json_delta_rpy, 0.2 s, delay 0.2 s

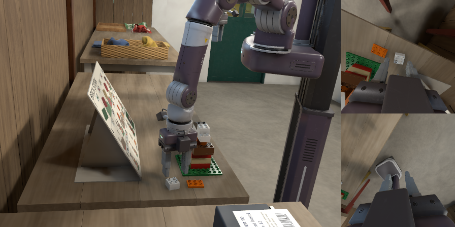R 285 -361 323, 1 0 -100, -33 -94 0, 37. L 283 518 58, 0 -1 -100, 81 59 -1, 48. Base. Camera 142 1306 525, 19 -92 -35, -97 -23 7

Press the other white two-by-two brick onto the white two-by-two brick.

{}
